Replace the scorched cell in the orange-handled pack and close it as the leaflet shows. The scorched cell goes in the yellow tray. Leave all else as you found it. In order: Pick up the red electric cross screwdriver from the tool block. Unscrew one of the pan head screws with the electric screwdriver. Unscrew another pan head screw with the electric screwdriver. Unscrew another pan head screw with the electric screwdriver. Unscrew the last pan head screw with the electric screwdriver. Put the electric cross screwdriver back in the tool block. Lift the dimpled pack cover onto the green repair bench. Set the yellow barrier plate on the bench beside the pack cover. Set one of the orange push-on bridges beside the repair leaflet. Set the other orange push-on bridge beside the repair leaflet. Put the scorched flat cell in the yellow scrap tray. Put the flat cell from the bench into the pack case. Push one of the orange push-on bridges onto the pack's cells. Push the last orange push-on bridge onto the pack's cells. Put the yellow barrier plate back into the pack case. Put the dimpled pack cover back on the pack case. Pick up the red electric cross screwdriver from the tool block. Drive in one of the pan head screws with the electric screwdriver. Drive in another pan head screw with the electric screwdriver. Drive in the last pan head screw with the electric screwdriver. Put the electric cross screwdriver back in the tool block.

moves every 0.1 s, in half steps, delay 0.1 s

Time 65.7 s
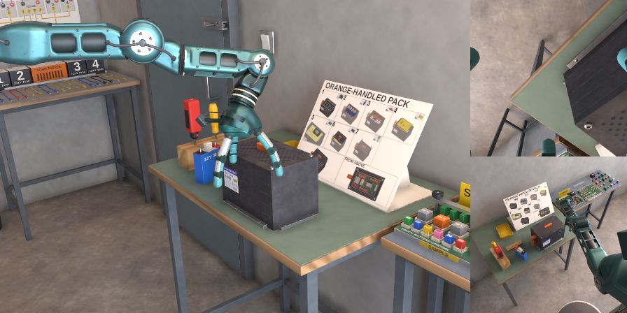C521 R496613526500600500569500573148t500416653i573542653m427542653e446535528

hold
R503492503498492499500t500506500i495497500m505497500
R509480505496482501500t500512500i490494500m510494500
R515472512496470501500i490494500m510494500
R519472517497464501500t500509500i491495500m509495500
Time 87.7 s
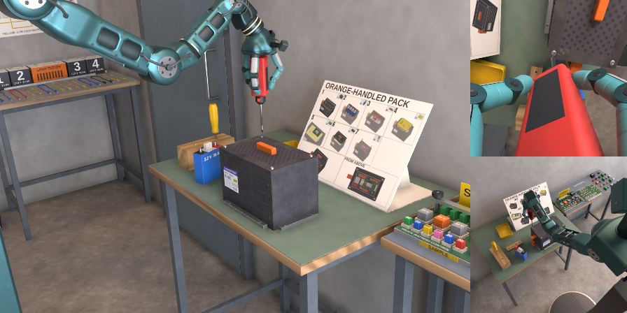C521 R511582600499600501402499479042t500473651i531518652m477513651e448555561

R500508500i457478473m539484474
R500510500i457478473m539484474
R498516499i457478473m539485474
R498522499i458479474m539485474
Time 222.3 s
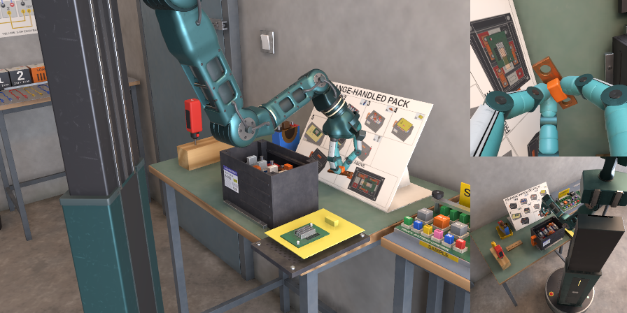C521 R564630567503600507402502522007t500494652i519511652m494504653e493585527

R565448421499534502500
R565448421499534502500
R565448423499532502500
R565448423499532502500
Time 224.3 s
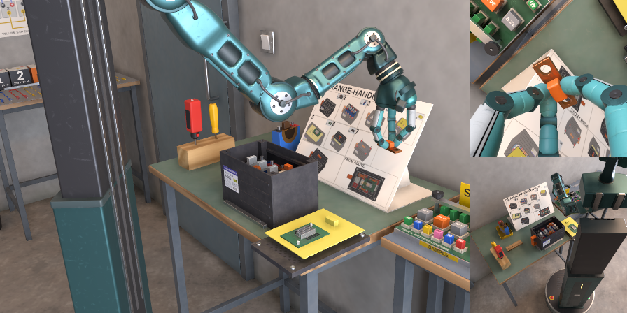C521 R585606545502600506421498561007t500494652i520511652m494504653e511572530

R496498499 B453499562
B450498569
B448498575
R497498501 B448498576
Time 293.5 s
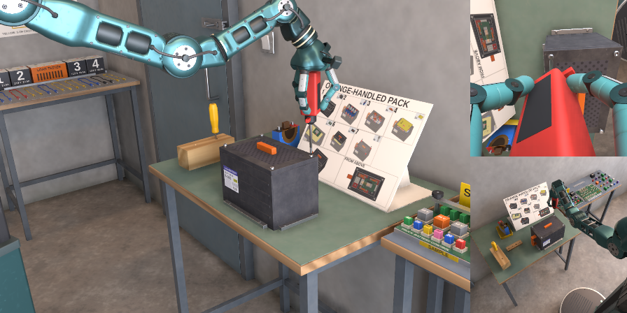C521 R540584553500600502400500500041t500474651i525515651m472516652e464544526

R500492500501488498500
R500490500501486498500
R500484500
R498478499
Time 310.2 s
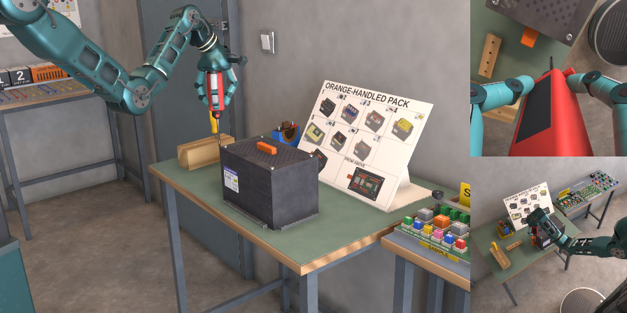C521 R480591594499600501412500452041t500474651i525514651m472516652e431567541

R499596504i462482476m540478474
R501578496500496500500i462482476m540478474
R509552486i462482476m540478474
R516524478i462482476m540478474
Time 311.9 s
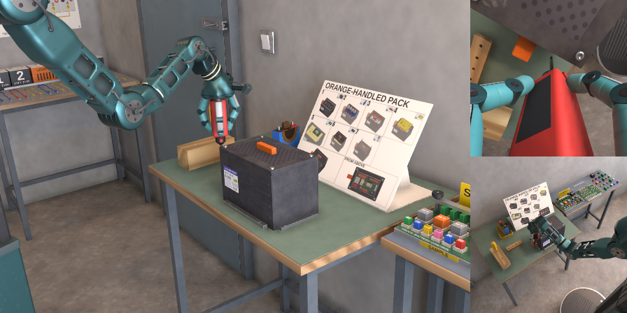C521 R481602594499600503415501447041t500474651i525514651m472516652e428572536

R433446515500490500500i462483476
R404480515497484501500i462483476
R391496515498480499500t500527487i462483476
R388500518500480500500i462483476
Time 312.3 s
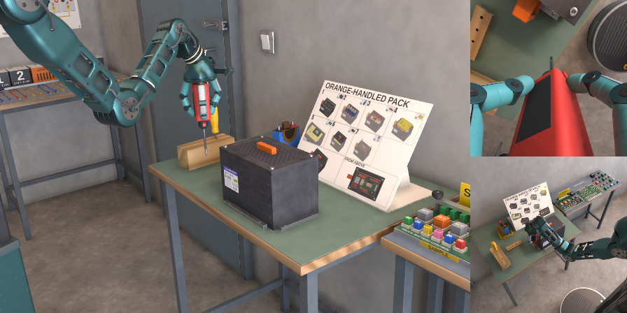C521 R467596597499600502420501440041t500474651i525514651m472516652e424573538

R388504518500480500500i462483476
R390504517499480502500i462483476
R390504517499480502500i462483475m540478473
R390506517499480502500i462483475m540478473
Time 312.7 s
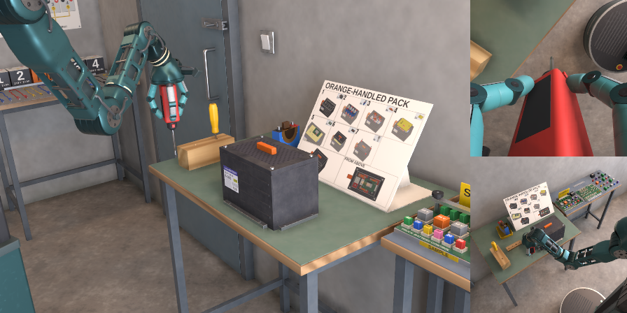C521 R441597601499600502430501428041t500474651i525514651m472516652e411578538

R388506516500480500500i462483476
R388506516500480500500i462483476m540478473
R390504517502482501500i462483476
R390504517502482501500i462483476
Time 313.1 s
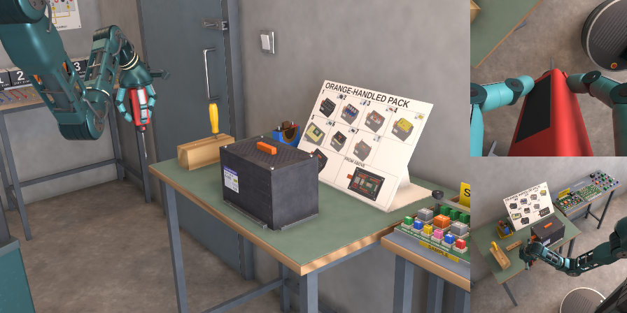C521 R418598605499600502441502419041t500474651i525514651m472516652e401580537

R393504516500480500500i462483476
R402504515499482502500i462483476
R420504512499486502500i462483476
R449502508500492500500i462483476
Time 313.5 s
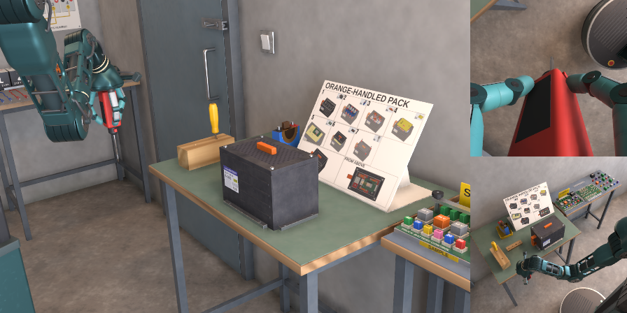C521 R398600608499600502451501413041t500474651i525514651m472516652e392580538

R478500503500496500500i462483476
Ri462483476
Ri462483476
Ri462483476
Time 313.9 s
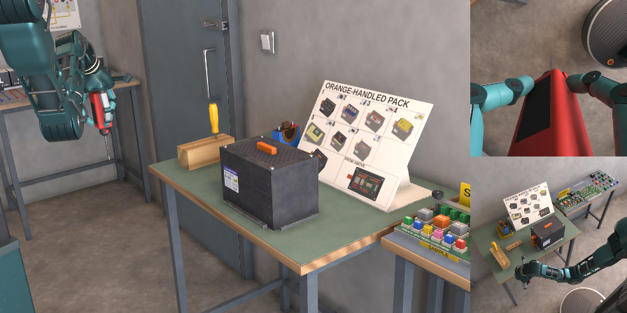C521 R395600609499600502453501412041t500474651i525514651m472516652e391580538

Ri462483476
Ri462483476
Ri462483476 B507500496
Ri462483476 B518500489
Ri462483476 B532499480
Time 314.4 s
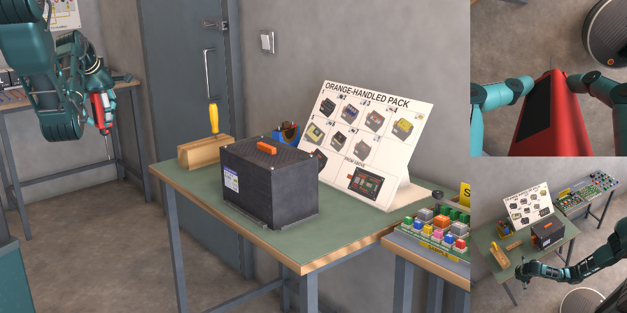C521 R396600609499600502453502412041t500474651i525514651m472516652e392580538

R508502507499500502500i462483476 B544499472
Ri462483476 B554498466
Ri462483476 B561498462
R506498502i462483476m540478473 B565498459
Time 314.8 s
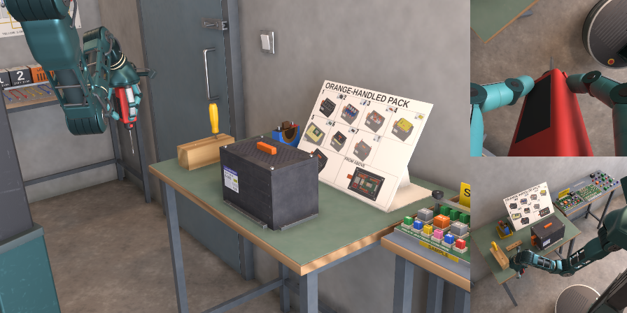C521 R420600623499600502445501416041t500474651i525514651m472516652e413580554

Ri462483476 B567498459
Ri462483476m540478473 B565497459
Ri462483476m540478473 B561498461
Ri462483476m540478473 B554498467
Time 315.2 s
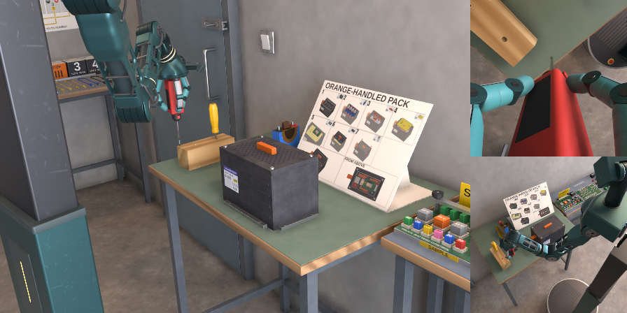C521 R451600637499600502437501423041t500474651i525514651m472516652e433580568

R497496497i462483476m540478473 B545499473
Ri462483476m540478473 B533499479
Ri462483476m540478473 B519499489
R491494495i462483476m540478473
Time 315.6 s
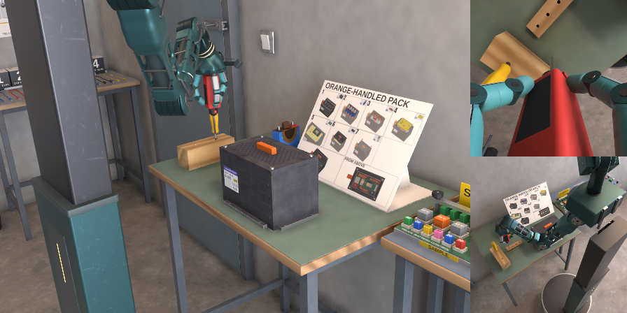C521 R478600646499600502430501429041t500474651i525514651m472516652e454580579

Ri462483476m540478473
Ri462483476m540478473
Ri462483476m540478473
Ri462483476m540478473
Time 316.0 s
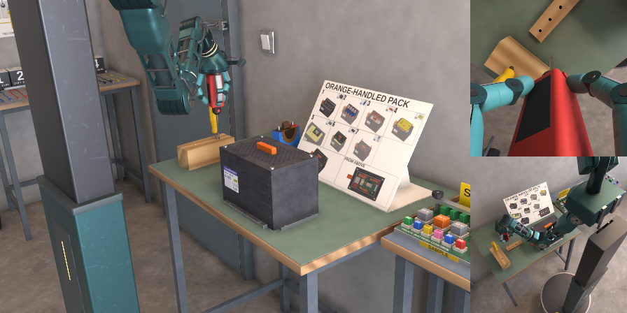C521 R477600646500600502430501429041t500474651i525514651m472516652e454580579

Ri462483476m540478473
Ri462483476m540478473
Ri462483476m540478473
Ri462483476m540478473
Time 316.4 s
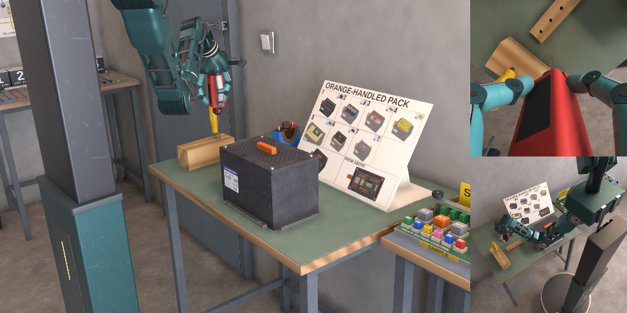C521 R478600646499600502430501429041t500474651i525514651m472516652e454580579

Ri462483476m540478473
R500498500i462483476m540478473 B500500500
R486496510500494500500i462483476m540478473
R466492520499486502500i462483476m540478473
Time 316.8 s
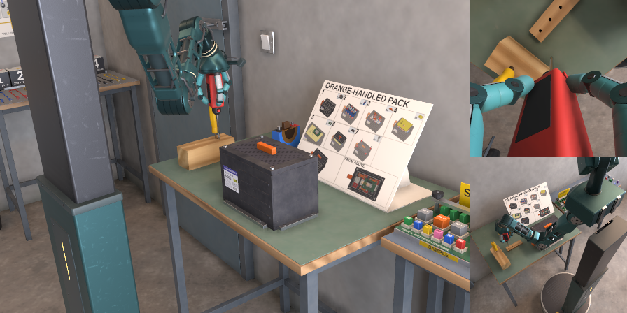C521 R477600646500600502430501429041t500474651i525514651m472516652e454580579

R442490533499478502500i462483476m540478473
R429492539500474500500i462483476m540478473
R424500541500474500500i462483476m540478473
R431512540500478500500i462483476m540478473
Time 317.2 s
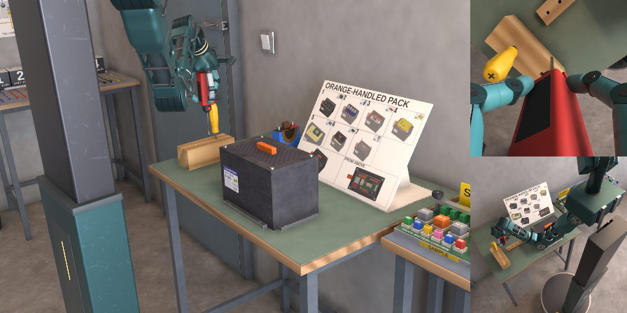C521 R465599653499600502442501418041t500474651i525514651m472516652e449577583

R452522530500484500500i462483476m540478473
R476532515i462483476m540478473
R493524502501498503500i462483476m540478473
R499510497i462483476m540478473
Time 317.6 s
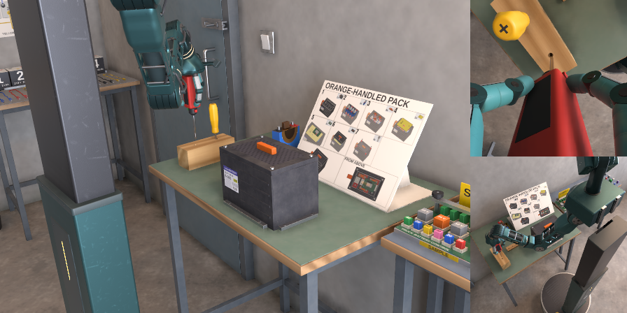C521 R457604658499600501450500413041t500474651i525514651m472516652e446577583

Ri462483476m540478473
Ri462483476m540478473
Ri462483476m540478473
R500508500i462483476m540478473
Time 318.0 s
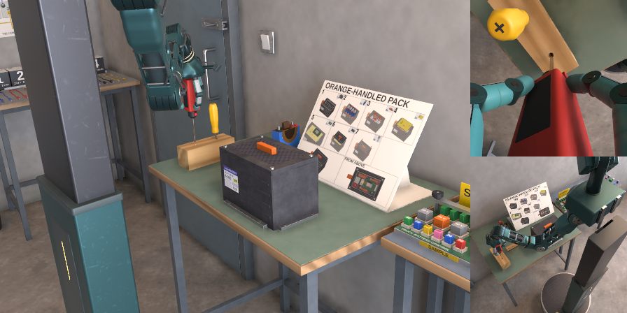C521 R456605658498600501450500413041t500474651i525514651m472516652e446577583

R502520501i462483476m540478473
R502534501i462483476m540478473
R500542500i462484476m540478473
R499552497i462484476m540478473
